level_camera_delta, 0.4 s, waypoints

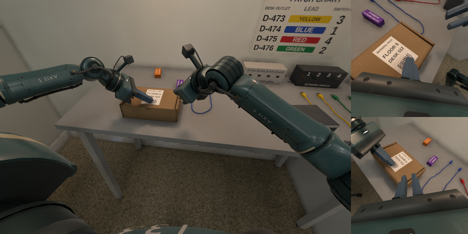R 13 270 452, -43 58 69, 65 -34 68, 13. L -99 335 489, 71 66 22, 31 -1 -95, 0. Base. Camera 413, 0 65 76, 100 0 0

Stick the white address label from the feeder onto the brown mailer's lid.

R499501500500500500527 L495479501499500501540 B500500500
